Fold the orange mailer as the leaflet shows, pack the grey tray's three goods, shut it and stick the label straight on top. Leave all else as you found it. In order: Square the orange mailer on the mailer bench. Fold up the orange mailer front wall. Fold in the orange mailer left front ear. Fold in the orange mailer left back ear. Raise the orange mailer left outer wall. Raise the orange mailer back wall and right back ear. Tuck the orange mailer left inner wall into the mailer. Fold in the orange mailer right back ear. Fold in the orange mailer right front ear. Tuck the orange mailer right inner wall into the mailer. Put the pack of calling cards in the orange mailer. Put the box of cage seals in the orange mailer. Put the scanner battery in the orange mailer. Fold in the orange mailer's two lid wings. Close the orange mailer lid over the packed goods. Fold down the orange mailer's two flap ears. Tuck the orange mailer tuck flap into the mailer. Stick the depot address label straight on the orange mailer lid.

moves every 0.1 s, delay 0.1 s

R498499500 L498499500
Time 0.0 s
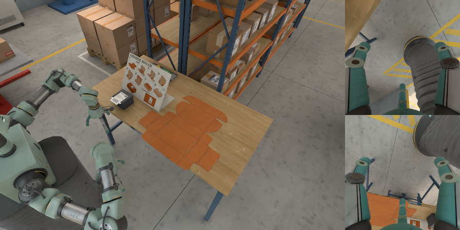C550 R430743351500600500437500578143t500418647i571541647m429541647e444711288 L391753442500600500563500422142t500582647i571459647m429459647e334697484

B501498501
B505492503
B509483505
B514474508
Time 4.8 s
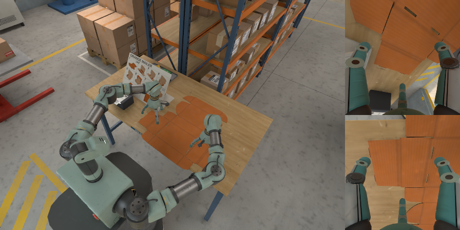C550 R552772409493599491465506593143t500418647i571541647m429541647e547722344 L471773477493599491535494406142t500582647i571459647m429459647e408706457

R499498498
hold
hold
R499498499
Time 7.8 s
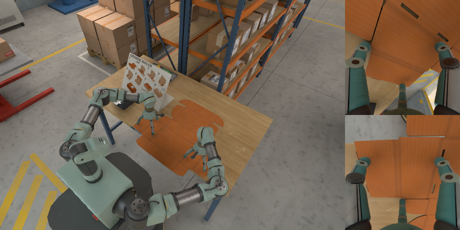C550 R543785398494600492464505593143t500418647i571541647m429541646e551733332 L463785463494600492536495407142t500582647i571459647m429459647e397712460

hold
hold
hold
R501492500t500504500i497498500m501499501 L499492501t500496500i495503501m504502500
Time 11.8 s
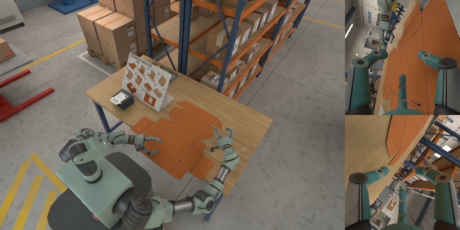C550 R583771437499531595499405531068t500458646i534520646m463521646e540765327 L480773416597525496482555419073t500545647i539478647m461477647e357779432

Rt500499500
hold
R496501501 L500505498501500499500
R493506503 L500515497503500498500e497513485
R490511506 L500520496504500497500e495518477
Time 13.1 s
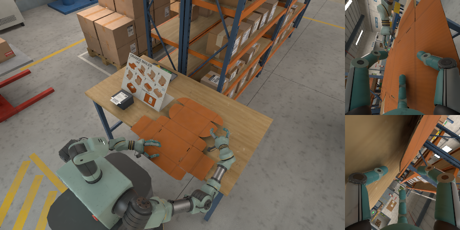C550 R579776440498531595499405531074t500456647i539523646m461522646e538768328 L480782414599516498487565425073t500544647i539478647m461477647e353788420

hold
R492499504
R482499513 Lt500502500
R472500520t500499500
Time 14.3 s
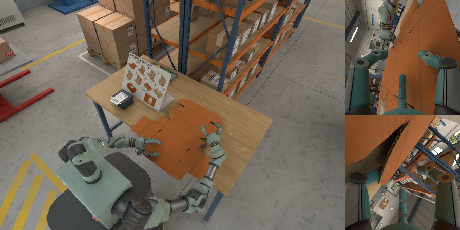C550 R567774447497523597491403522073t500456647i539523646m461522646e532773331 L481779415598521497485561422075t500547647i539478647m461477647e356787422

R499502499503500499500t500498500 L527503534490500508500
L519508524493500506500
R499501499504500499500 L509511512496500503500
R499501499 L502510503
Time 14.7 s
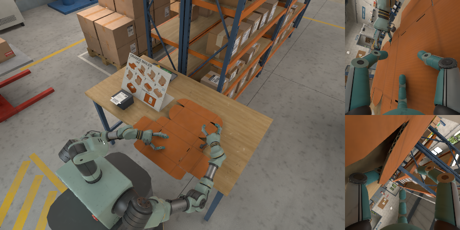C550 R567774448498522597490403522074t500455647i539523646m461522646e532773331 L491780428595531493479548415074t500545647i539478647m462477647e367784430

Rt500498499
Rt500499499 Lm498501500
L500504500m497502500
Lm497503500
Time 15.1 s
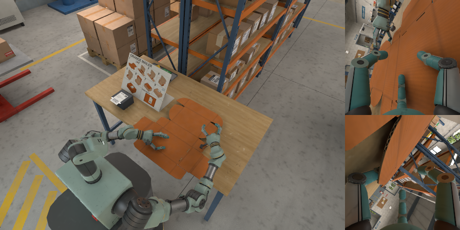C550 R567774447498520598490403520075t500454647i539523646m461522646e531774331 L491781428595530493479547415073t500544646i539478647m463476647e368784430

hold
R497497497504497497500 Lm496504500
R494489493507492491500t500500499
R491480489509488487500t500501500 Lm495504500
R490474486510487485500
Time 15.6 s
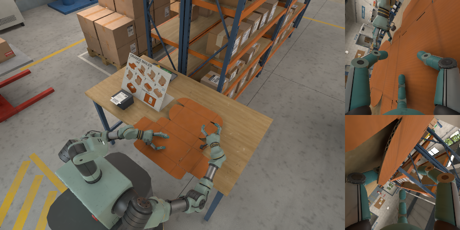C550 R565773447495518598485403517076t500452646i539523646m461522646e531774330 L491781428595530493479547415072t500544646i539478647m463476646e368784431

R489475486510487485500t500503500 Lt500502501
R488480486510486485500t500504500 Lm494504500
R488484486510486486500
R488486485510485486500t500505500 Lm493504500
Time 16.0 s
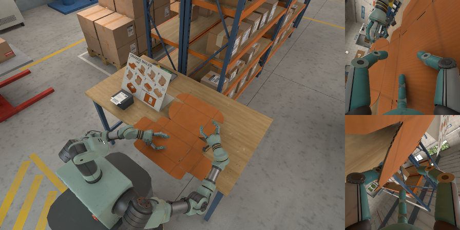C550 R562766443483510598467406503076t500452647i539523646m461522646e534773328 L491781428595530493479548415072t500544647i539478647m463477646e368783431

R488487485510485486500 Lt500502500
R488486486510485486500t500506499 Lm492503500
R487487486509486486500
R487487486509486486500 Lm492503500
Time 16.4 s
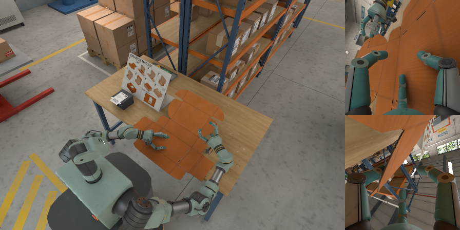C550 R557760437464502593450415482075t500453647i539523646m461522646e536771327 L491781428595530493478548415072t500545647i539478647m463478646e368783431

R486489485510486485500t500505500
R487491484510487485500t500505500 Lm491503500
R485494482510488485500
R485495481510488485500 Lt500503500m491502500
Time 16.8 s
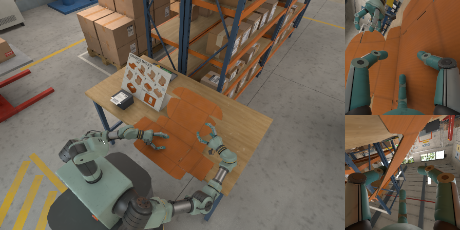C550 R553757432450499587441427465074t500455647i539523646m461522646e539767327 L491781428595530493478548415072t500545647i539478647m463478646e368783431

R485495480511488484500
R485496481511488484500
R485497481511489484500 Lm490502500
R485496481511489485500
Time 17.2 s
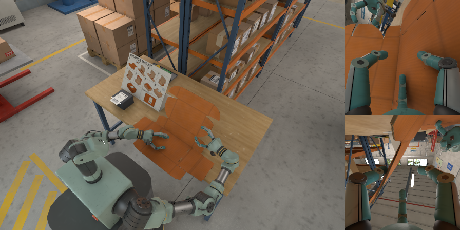C550 R547755424436500577434448445074t500455647i539523646m461522646e541765324 L491781428595530493478548415072t500545646i539478647m462478647e368783431

R485498480511490484500
R484499479513493484500
R483502479514496484500 Lm490501500
R483502479515497484500
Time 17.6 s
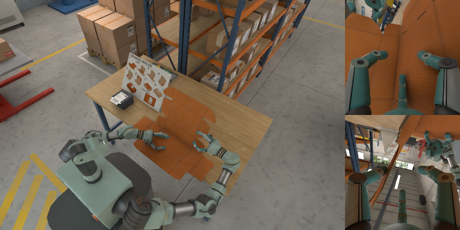C550 R541755417428504569433471432074t500456647i539523646m461522646e542764320 L491781428595530493478548415073t500545646i539478647m462478647e368783431

R484502479515498484500e496513481 Lm489501500
R484502479515498484500e495513481 Lt500503501
R484504479515498484500
R484507480515499484500t500502499
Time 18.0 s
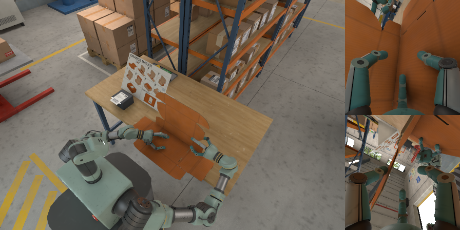C550 R536756410427505568432496427073t500456647i539523646m461522646e541769312 L491781428595530493479548415073t500545646i539478647m462478647e368783431

R485510481515500484500 Lm489501500
R485512481515500484500
R486512482515501484500t500502500
R485513482514501485500
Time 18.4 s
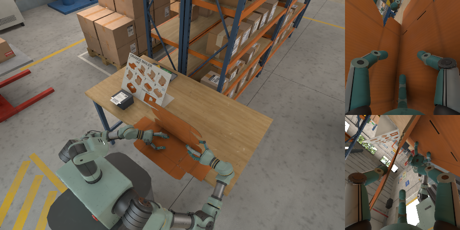C550 R530760402428508569435527429074t500456646i539523646m461522646e538774303 L491781428595530493478548415073t500545647i539478647m461478647e368783431

R486514483515501485500
R487516484515501484500
R488517485515501484500t500502500 Lm489501499
R488519486515502484500
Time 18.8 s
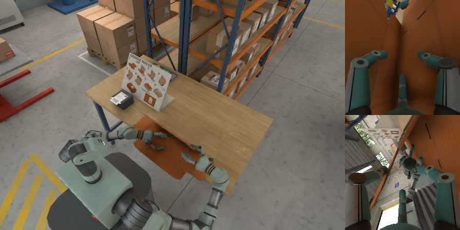C550 R525765396431509572442553437074t500455647i539523646m461522646e534778294 L491781428595530493479548415073t500545647i539478647m461478647e368783431

R491515489512501488500
R494508494 Lm489500500
R500498502499500502500
R506490509492499509500 Li501498500
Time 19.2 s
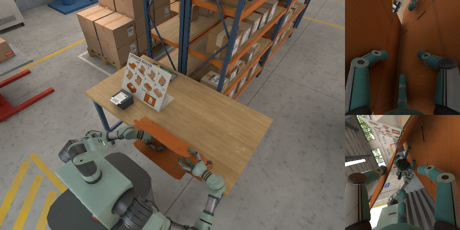C550 R522771393434509574451569447075t500454647i539523646m461522646e530782288 L491781428595530493478548415072t500545647i538479647m461478647e368784431

R510485514487499514500e511492523 Lt500504500
R512483516485498515500
R511483516484498516500
R512483516484499516500
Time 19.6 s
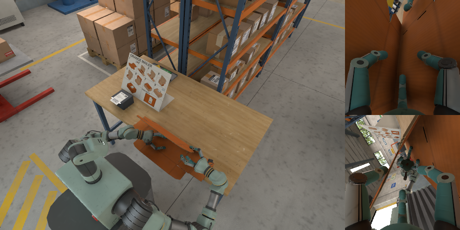C550 R524767396432509573444558440074t500456647i539523646m461522646e533780295 L491781428595530493479548415073t500545647i539478647m461478647e368784431

R512482516485499516500
R512482516485499516500
R512483516485499516500
R512484516485499515500t500500499
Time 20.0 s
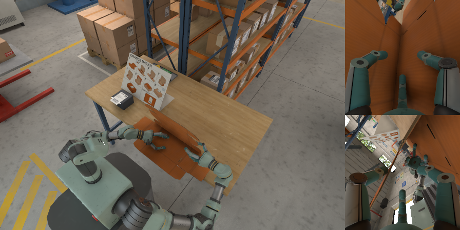C550 R530761402428508569435529429073t500456647i539523646m461522646e538774303 L491781428595530493479548415074t500545647i539477647m461478647e368784431

R509487513488499512500
hold
Rt500500501
hold
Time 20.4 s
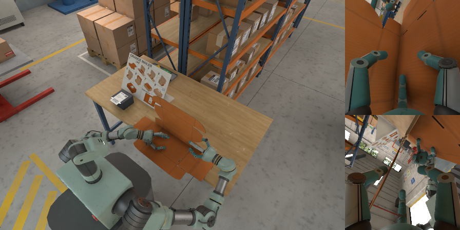C550 R534756407426506567433507426074t500456646i539523646m461522646e541770310 L491781428595530493479548415074t500545647i539477647m461478647e368784431

hold
R499499500 Lm489501499
hold
R499499501
hold
Lm489500500
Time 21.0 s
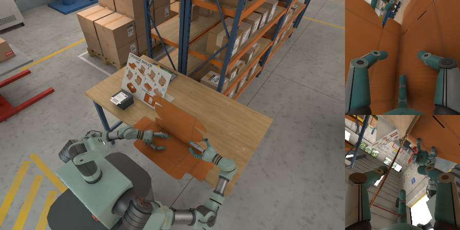C550 R534756407426507567433507426074t500455647i539523646m461522646e541770310 L491781428595530493479548415073t500545647i539477647m461478646e368784431

hold
hold
R504498508495501506500t500501499
R510497515489502511500
R513496520486502515500
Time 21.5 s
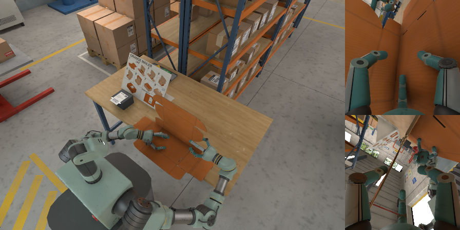C550 R534756408426506567433505426074t500455647i539523646m461522646e541769311 L491781428595530493479548415074t500545647i539477647m461478647e368784431

R514496521485502516500
R514496521485502516500
R514496520485503516500t500500501
R513498519487505515500
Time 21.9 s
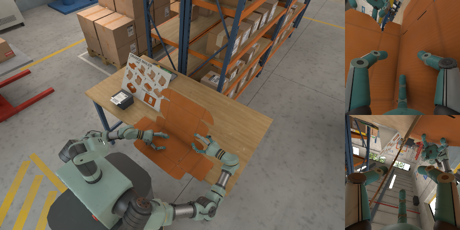C550 R540755416427503568433475430074t500456646i539523646m461522646e542765319 L491781428595530493479548415074t500545647i539477647m461477647e368784431

R512500517488508515500
R511502517489509514500
R511502516490510514500
R511502516490510514500e492507509
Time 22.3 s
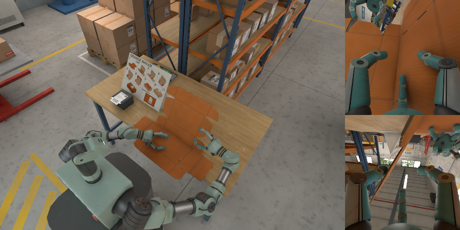C550 R545756423433501574434452442074t500455647i539523646m461522646e542764324 L491781428595530493479548415074t500545647i539477647m461477647e368784431

R511502516490510515500e492507509
R511502516490510515500
R511502514491510513500 Lm490501500
R512501502494507509500
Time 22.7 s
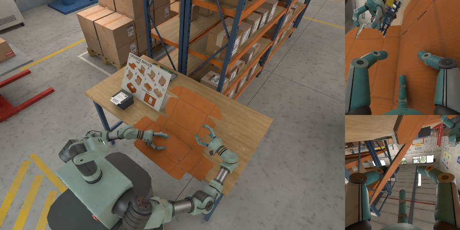C550 R550757429443499582439433457074t500455647i539523646m461522646e539766327 L491781428595530493479548415074t500545647i539477647m461477647e368784431

R513500489
R514499479
R514498476
R515494471t500500499 Lm491502499
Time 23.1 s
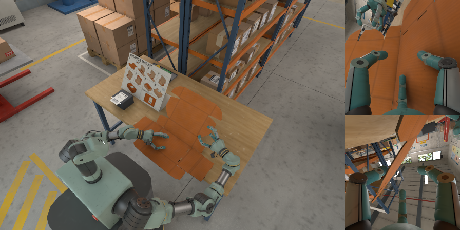C550 R555757426447499585441428462074t500455647i539523646m461522646e540767324 L491781428595530493479548415074t500545647i539477647m460477647e368784431

R516490465
R517487461
R516487462 Lt500503501m491502500
R510490474
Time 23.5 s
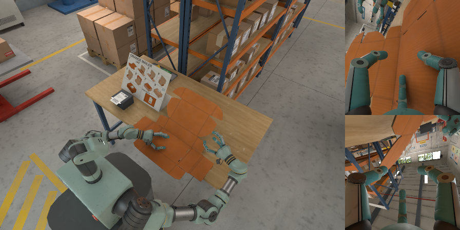C550 R562754413447499585441428462074t500455646i539523646m461522646e543765315 L491781428595530493479548415074t500545647i539477647m461477646e368783431

hold
Lt500503500
Lm492503500
hold
R498499499499499499500t500504500i497498500m504498500 Lm493503500
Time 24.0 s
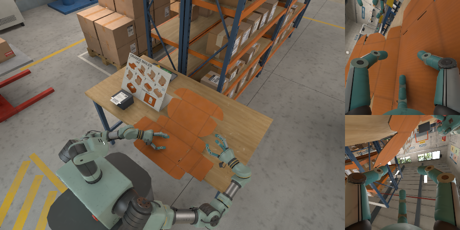C550 R563752408447499585441428462074t500455646i539523646m461522646e544764310 L491781428595530493479548415075t500545647i539477647m460477647e368783431

R493501491497496493500i496497500
R487503481494493487500t500505500m504498500
R483505474492491483500t500504500i496498500m504498500
R481505473491490482500t500504500i496498500m504498500
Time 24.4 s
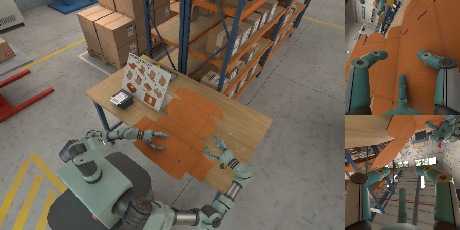C550 R561753404443508582436433462065t500460646i535520646m465520646e546762307 L491781428595530494479548415075t500545647i539477647m460477647e368784431

R481505473491489482500t500504500i496498500
R481505475491489482500t500507499i491495498m509495498 Lt500502500m493504500
R480505482492489482500t500501500i498499500m501499500 Lm494504500
R478505492492490483500t500507499i491495498m509495498e507486501
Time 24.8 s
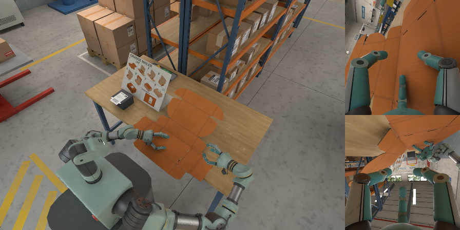C550 R554757394437531571427444460051t500466646i529517646m471517646e549756298 L491781428595530494479548415075t500545647i539477647m460477647e368784431

R478504501491490482500t500498501i503501501m497502501e506486509
R477504505491490482500i503502501m497502501
R477503507491489482500
R476504507491489482500
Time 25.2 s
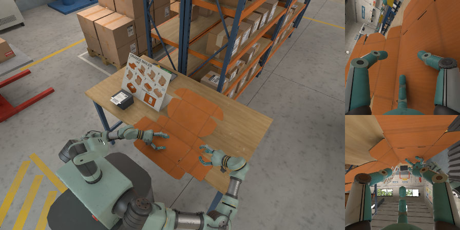C550 R546759394438552559421457456053t500465647i530517646m470517646e552751299 L491781428595530494479548415074t500545647i539477647m461477647e368784431

R476504507492489482500 Lm494504500
R476504507492490482500
R477504507492490482500
R476504508491490482500 Lm495504500
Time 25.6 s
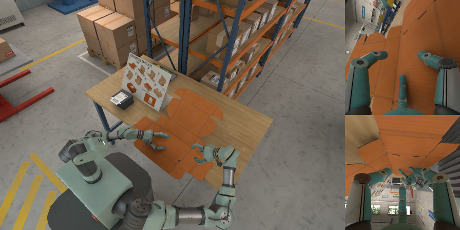C550 R539762396444569546420468450055t500465647i530518646m469518647e554745305 L491781428595530494479548415074t500545647i539477647m461477647e368784431

R476504508491490482500
R476505509491490482500 Lm495505500
R476507513491490482500
R476510520492490482500 Lt500501500
